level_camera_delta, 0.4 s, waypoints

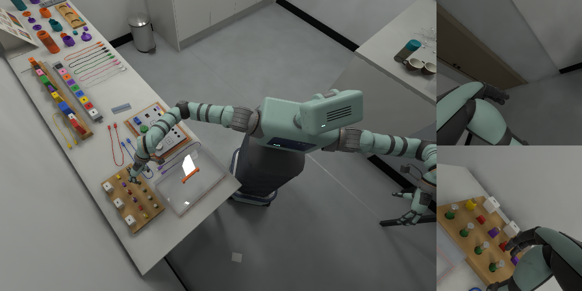R -301 914 279, 1 100 1, -69 2 -73, 55, tips 12 5 104, 20 72 105, 5 73 105. L 698 713 114, 0 100 0, 18 0 98, 81, tips 13 10 103, 18 -89 104, 3 -90 105. Base. Camera 1019, 5 90 44, 100 -6 0

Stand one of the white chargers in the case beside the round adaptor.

R468506353498509501501t500500500i500500500m500500500 L500500500 B500500500
